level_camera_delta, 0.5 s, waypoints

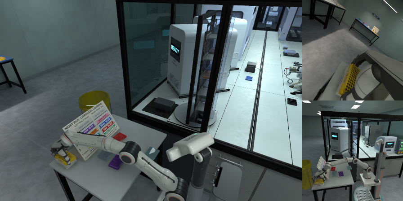R -649 1030 874, -5 100 2, -85 -5 53, 119, tips 22 -4 177, 33 136 178, 9 137 178, -14 60 80, -31 59 72. Base. Camera 1094, 0 53 85, 100 1 0

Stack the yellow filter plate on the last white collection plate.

R495504499502500495485t500514501i500492501m500494500r500500500l501500500 B500500500
